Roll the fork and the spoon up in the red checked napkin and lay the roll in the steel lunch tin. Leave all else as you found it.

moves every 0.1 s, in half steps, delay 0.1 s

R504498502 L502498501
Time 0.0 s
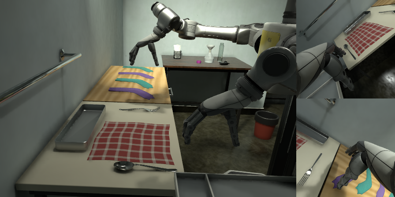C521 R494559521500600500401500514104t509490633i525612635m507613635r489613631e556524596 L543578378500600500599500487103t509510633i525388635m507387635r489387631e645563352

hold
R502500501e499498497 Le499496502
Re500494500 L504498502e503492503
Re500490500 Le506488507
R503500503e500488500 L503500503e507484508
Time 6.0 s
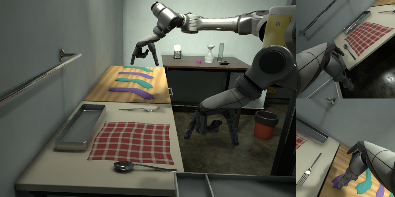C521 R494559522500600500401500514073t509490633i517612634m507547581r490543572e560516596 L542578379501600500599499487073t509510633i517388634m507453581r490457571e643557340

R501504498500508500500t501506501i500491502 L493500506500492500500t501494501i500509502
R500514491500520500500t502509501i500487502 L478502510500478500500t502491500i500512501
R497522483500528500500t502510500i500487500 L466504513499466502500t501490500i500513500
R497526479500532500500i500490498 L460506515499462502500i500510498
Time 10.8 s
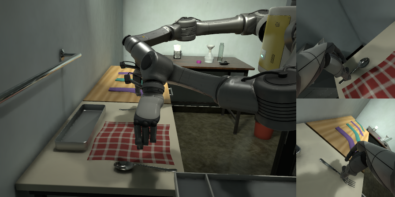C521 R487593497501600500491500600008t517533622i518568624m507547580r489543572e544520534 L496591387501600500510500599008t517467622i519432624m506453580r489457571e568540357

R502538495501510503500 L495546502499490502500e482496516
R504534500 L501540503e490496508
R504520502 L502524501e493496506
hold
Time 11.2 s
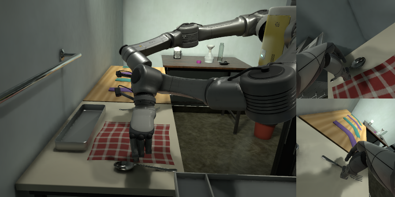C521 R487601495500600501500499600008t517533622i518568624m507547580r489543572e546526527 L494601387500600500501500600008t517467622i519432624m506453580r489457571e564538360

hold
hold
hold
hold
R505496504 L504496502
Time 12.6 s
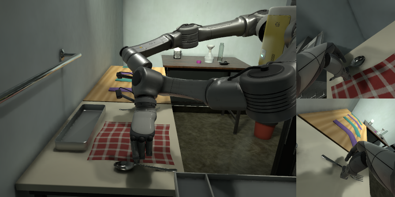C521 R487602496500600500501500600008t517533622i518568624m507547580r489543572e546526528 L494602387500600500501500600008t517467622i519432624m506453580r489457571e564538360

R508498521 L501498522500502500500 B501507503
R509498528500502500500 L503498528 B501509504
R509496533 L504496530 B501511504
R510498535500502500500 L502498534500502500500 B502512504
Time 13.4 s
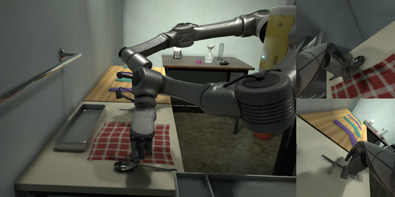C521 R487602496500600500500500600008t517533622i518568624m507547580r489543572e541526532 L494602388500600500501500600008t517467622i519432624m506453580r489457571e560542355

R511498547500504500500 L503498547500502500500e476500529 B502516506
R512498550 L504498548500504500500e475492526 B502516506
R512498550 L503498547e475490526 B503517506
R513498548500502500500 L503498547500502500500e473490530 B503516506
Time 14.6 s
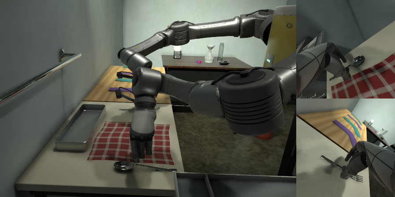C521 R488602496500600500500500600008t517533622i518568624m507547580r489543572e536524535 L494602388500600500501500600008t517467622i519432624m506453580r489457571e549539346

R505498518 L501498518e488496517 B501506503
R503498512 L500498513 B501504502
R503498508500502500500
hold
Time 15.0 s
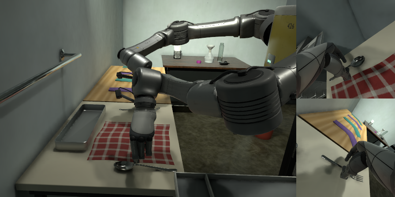C521 R487602496500600500500500600008t517533622i518568624m507547580r489543572e536523535 L494602388500600500501500600008t517467622i519432624m506453580r489457571e548538345

R503500503
hold
L502498501
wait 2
R502500501 L502500501
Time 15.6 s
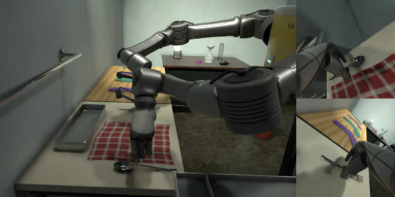C521 R487602496500600501501499600008t517533622i518568624m507547580r489543572e536523535 L494602388500600500501500600008t517467622i519432624m506453580r489457571e548538345

R502504501 L500502500e496494505
R500508500e497496488 L501506498e494486504
R500510500e496492485 L499506497e495488502
R501508498e497496488 L499506497e494488504
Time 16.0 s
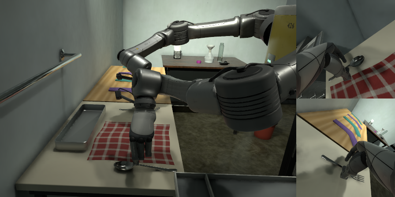C521 R487604496500600501501499600008t517533622i518568624m507547580r489543572e536523534 L494603388500600500501500600008t517467622i519432624m506453580r489457571e547536345

R501508498 L499504497e494488504
R500508500 L499504497e493486506
R500508500 L501506498e493488506
R500508500 L501506498e492488507
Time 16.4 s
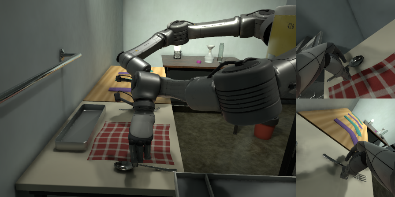C521 R487606496500600501501499600008t517533622i518568624m507547580r489543572e535523532 L493605387500600500501500600008t517467622i519432624m506453580r489457571e546534346

R500508500 L500508500e498498504
R500508500 L500506500
R500510500 L502506501
R502510501 L504506502
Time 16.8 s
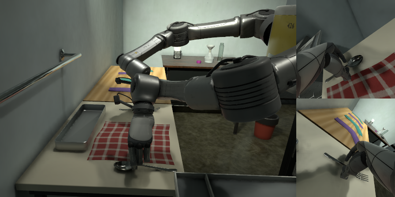C521 R486608496500600501501499600008t517533622i518568624m507547580r489543572e535524531 L493607387500600500501500600008t517467622i519432624m506453580r489457571e546533346

R502508501
R503508499498500499500
R503508499
R504510502
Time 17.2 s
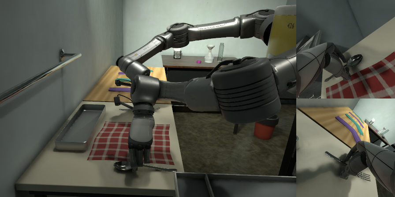C521 R486610495500600500501500600008t517533622i518568624m507547580r489543572e535526531 L493608387500600500501500600008t517467622i519432624m506453580r489457571e546533346

R504510502
R502498501
Ri499501501
hold
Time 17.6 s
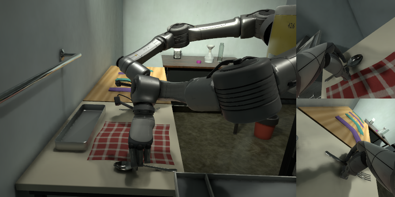C521 R486610495500600500501500600008t517533622i518568623m507547580r489543572e535526530 L493608387500600500501500600008t517467622i519432624m506453580r489457571e546533346

hold
Ri500501501
hold
Rt500502500i500499501 Lt500499500i500502500
R504498502499500502500t501505500i500495500 Lt501496500i500505500
R504496502t501505500 L502500501
Rt501505500i501495500 Lt500496500i500505500
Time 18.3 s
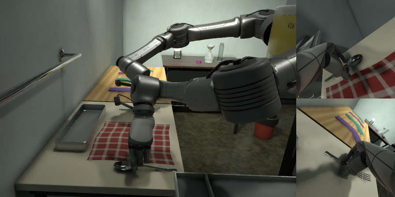C521 R486610495500600500501500600006t517535622i518567624m507547580r489543572e535526531 L493607387500600500501500600006t517466622i519433624m506453580r489457571e546533346

Rt501505500i501495500 L502498501t501496501i501505500
Rt501505500i501495500 Lt501496501i501505500
Rt501505500i500495500 Lt501495500i501506500
Rt500503499i500497498m500500499r500500499 Lt501494500i500505500
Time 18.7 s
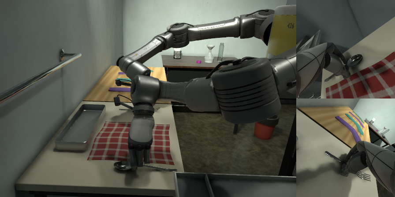C521 R486610495500600500501500600000t518540623i519562624m507547580r489543572e535526531 L493608387500600500501500600000t518461623i519439624m506454580r489457571e546533346

Rt501505497i501494496m500500497r500500497 Lt500498499i499501499
Rt500506497m500500496 Lt500496498i500504497m500500499r501500499
Rt500507497i501493497r500500497 Lt500495497i501506496m501500496r501500497
Rt501506498i501494498m500500497r500500497 Lt500497499i501504498
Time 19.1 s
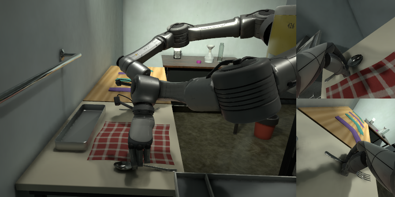C521 R486610495500600500501500600000t518541622i519560623m507547577r489543569e535526531 L493607387500600500501500600000t518458622i519441624m506453580r489457571e546533346

Rt500506498m500500497r500500497 Lt500497499i500502499m500500496r500500497
R502498501 L502498501t500497499i500502500m500500497r500499497
R502496501t500505499i501495498m500500497r500501497 L502496501t500497499m500499498
R502494501 L502494501
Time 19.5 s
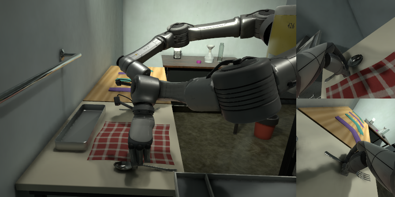C521 R486610495500600500501500600000t518542622i519560624m507547574r489543566e535525531 L493607387500600500501500600000t518458622i519442623m507453575r490456567e546533346

R502492501 L502490501
R504484502t500504498m500501498r500501498 L502480501
R504470502 L501464503e493474501
R504460500500494500500 L502456514500510500500e488452503
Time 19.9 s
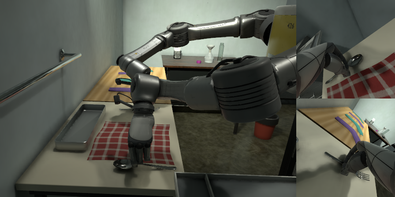C521 R486608495500600500501500600000t518542622i520559623m507547571r489545563e535524532 L493606387500600500501500600000t518458622i519442624m507452574r490456566e546532346

R506458496500484500500 L501460531500528500500e485454509
R512468492500472500500 L503472547500542500500
R514480489500462500500 L501486555500550500500
R517490486500458500500 L501494560500554500500
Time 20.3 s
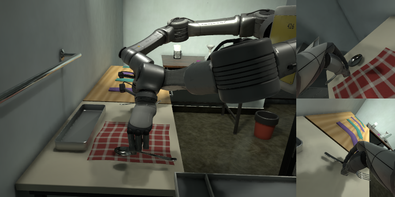C521 R487601494500600500489500599000t518542622i520559623m507548570r489545562e535519535 L493598392500600500519500598000t518458622i519442624m507452574r490456566e544524346

R518494484500456500500 L503498561502556501500
R518492484500456500500 L502496563502556501500t500496499i501504498m500500499r499499499e492490512
R518492484500456500500 L503496561500556500500t500495499m500500498r499499498e492488512
R519494487500456500500 L503496561500556500500t500495498i501505497m500500497r500499498e492490512
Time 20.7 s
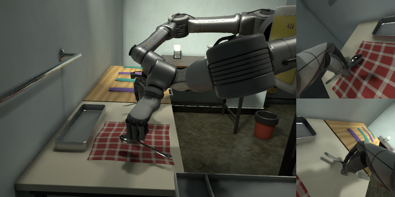C521 R491599491499600500458500591000t518542622i520559623m507548570r489545562e536514539 L492598405500600500556500583000t518458622i519442624m507452574r489456566e542522349

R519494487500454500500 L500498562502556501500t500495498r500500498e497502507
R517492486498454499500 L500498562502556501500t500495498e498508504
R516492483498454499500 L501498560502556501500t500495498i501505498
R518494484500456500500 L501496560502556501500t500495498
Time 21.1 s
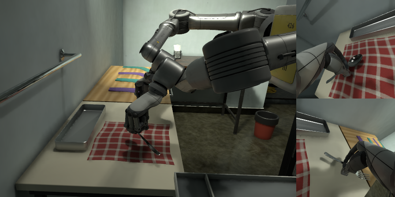C521 R494598488500600500430500572000t518542622i520559623m507548570r489545562e537510543 L492597418500600499585500553000t518457622i519442624m507452571r489455563e541522351

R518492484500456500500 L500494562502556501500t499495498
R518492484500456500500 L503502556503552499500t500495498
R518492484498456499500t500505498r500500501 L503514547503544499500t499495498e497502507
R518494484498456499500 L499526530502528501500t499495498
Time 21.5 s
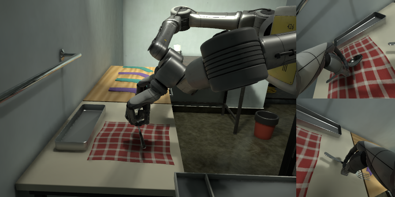C521 R497597484500600500411500545000t518542622i520559623m507548570r489545562e539506548 L492597431500600500599500514000t518457622i520442624m507452571r489455563e540521352

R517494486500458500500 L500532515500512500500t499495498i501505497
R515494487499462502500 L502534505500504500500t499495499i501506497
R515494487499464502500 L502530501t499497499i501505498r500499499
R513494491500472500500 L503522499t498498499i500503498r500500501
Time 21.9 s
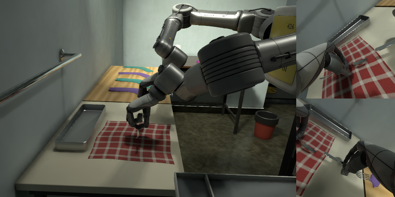C521 R501596481500600500401500515000t518542622i520559623m507548570r489545563e542504553 L492604436500600499600500500000t519456622i520442624m507452571r489455563e540525354

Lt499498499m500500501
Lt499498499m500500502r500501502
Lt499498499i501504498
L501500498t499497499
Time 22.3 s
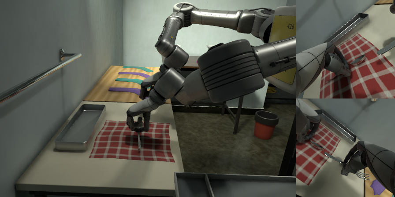C521 R502596480500600500400500503000t518542622i520559623m507548570r489545563e542502554 L492607436500600500600500500000t518457622i519442624m507453572r489455564e540527354

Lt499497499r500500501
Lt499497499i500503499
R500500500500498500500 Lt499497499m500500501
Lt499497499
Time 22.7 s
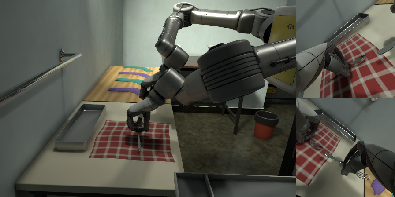C521 R502596480500600500400500503000t518542622i520559623m507548570r489545563e543502554 L492607435500600500600500501000t518457622i519443624m507453573r489455565e540527354

Lt499497499
R503498499 Lt499496499
Lt499496499i501504498m500500499r500500499
Lt499496499i501503498
L502498501t499499500i500501500
L502496501t500501500i499500500m500500501r500500501
Li500499500r500500501
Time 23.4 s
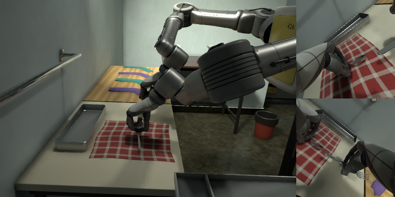C521 R502596480500600500400500502000t518542622i520559623m507548570r489545563e543503555 L492607436500600500600500501000t518457622i520443624m507453572r489455564e540527354

L503494499t500502500
L503476499t500502500i500497500m500500501r500500501
L502460496t499504500i499495500m500500502r500501502e499470493
L508454482t499507500i499492500m500501504r500501504
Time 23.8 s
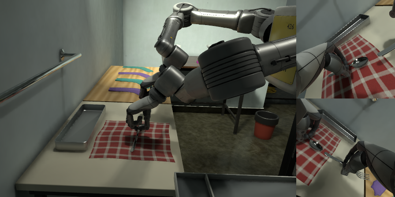C521 R502596480501600500400501502000t518542622i520559623m507548570r489545563e542503554 L492604435500600500600500501000t518459622i519440624m507453574r489455566e540526353

R502498495 L517460462t498510500i498490500m499501504r500501504
R500500461 L526476433500502500500t498511500i498489500m499501503r500500503
R500502423 L533492409t499509500i499491500m499500502r500500502e547478421
R500502399 L539500397m500499502
